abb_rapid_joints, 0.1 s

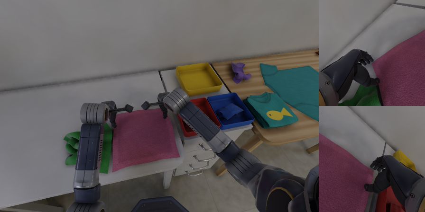R joints 23 34 -59 92 9 -77 34, 539 -67 789, 2 0 -100, 99 11 2, 60, tips 14 10 124, 21 85 125, 4 84 125, -12 85 121, -28 87 110. L joints -10 15 2 102 -9 -79 13, 514 162 789, 2 0 -100, -99 -11 -2, 61, tips 15 -9 124, 21 -84 126, 4 -84 126, -13 -85 122, -27 -86 109. Torso joints 516. Base. Head -6 52. Camera 108 -7 1370, 62 -6 -78, -10 -100 0
T_ROB_R: MoveAbsJ [22.9,33.9,-58.7,92.3,8.7,-76.9,34.1], vmax, fine, tool0;
T_ROB_R: g_MoveTo 59.7;
T_ROB_R: Set_thumb [14.5,9.6,123.9];
T_ROB_R: Set_index [21.0,84.6,125.3];
T_ROB_R: Set_middle [3.8,83.9,125.2];
T_ROB_R: Set_ring [-12.3,85.0,121.2];
T_ROB_R: Set_little [-27.6,86.6,109.6];
T_ROB_L: MoveAbsJ [-10.1,14.8,2.1,102.0,-9.4,-79.3,12.8], vmax, fine, tool0;
T_ROB_L: g_MoveTo 60.5;
T_ROB_L: Set_thumb [14.5,-8.9,124.2];
T_ROB_L: Set_index [20.9,-84.3,125.9];
T_ROB_L: Set_middle [3.6,-84.5,125.6];
T_ROB_L: Set_ring [-12.7,-85.0,121.5];
T_ROB_L: Set_little [-27.5,-86.3,109.4];
Set_torso [515.6];
Set_base [0.0,0.0,0.0];
Set_head [-5.6,51.5];

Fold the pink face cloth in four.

T_ROB_R: MoveAbsJ [23.2,33.5,-58.9,92.9,8.5,-77.1,33.9], vmax, fine, tool0;
T_ROB_R: g_MoveTo 59.4;
T_ROB_R: Set_thumb [14.5,9.5,123.9];
T_ROB_R: Set_index [21.0,84.5,125.3];
T_ROB_R: Set_middle [3.9,84.0,125.1];
T_ROB_R: Set_ring [-12.3,85.0,121.1];
T_ROB_R: Set_little [-27.5,86.6,109.6];
T_ROB_L: MoveAbsJ [-10.2,14.7,2.0,102.3,-9.5,-79.4,12.9], vmax, fine, tool0;
T_ROB_L: g_MoveTo 59.8;
T_ROB_L: Set_thumb [14.9,-9.4,124.5];
T_ROB_L: Set_index [21.0,-84.6,126.0];
T_ROB_L: Set_middle [3.6,-84.0,125.6];
T_ROB_L: Set_ring [-12.8,-85.3,121.5];
T_ROB_L: Set_little [-27.4,-86.5,109.4];
